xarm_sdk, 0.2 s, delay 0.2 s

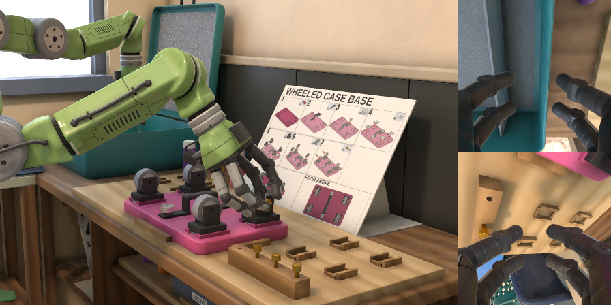R 476 -381 120, 43 -36 -83, 86 44 26, 24, tips 18 -20 147, 18 21 147, -18 20 146, -18 -19 146. L 607 424 156, 0 0 -100, -1 -100 0, 43, tips 18 30 146, 18 -29 146, -18 -29 146, -18 29 146. Base. Camera -134 -1233 404, 53 83 -19, 84 -54 0
right.set_servo_cartesian([475.8, -381.4, 120.2, 162.9, 29.6, 108.3])
right.set_gripper_position(163)
right.move_thumb(18.4, -19.5, 147.0)
right.move_index(18.4, 20.6, 146.8)
right.move_middle(-18.4, 20.1, 146.4)
right.move_ring(-18.4, -19.5, 146.2)
left.set_servo_cartesian([607.3, 424.4, 155.7, -180.0, 0.1, -0.6])
left.set_gripper_position(289)
left.move_thumb(18.2, 29.5, 146.4)
left.move_index(18.4, -29.3, 146.4)
left.move_middle(-18.4, -28.8, 146.1)
left.move_ring(-18.4, 28.6, 146.3)
base.move(0.0, 0.0, 0.0)

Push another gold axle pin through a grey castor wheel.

right.set_servo_cartesian([438.5, -414.3, 117.3, 170.7, 60.7, 119.3])
right.move_index(18.4, 20.3, 146.8)
right.move_middle(-18.4, 19.9, 146.4)
right.move_ring(-18.4, -19.6, 146.2)
left.set_servo_cartesian([607.0, 424.6, 155.8, -180.0, 0.0, -0.6])
left.set_gripper_position(290)
left.move_index(18.4, -29.4, 146.3)
left.move_middle(-18.4, -28.4, 146.1)
left.move_ring(-18.4, 28.7, 146.2)
